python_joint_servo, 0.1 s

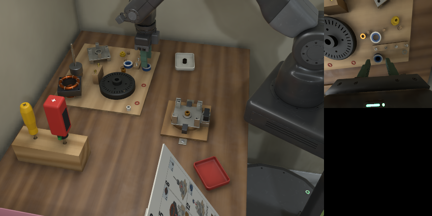R joints -17 54 86 0 40 -7, 567 88 852, 0 0 -100, 40 -92 0, 44. Torso joints 508. Camera -86 896 1633, 42 -58 -70, -81 -59 1
arm.servo_j([-0.297, 0.936, 1.507, 0.002, 0.699, -0.115])
arm.gripper.move(0.044)
torso.move(0.508)

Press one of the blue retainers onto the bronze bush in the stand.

arm.servo_j([-0.298, 0.970, 1.504, 0.002, 0.669, -0.036])
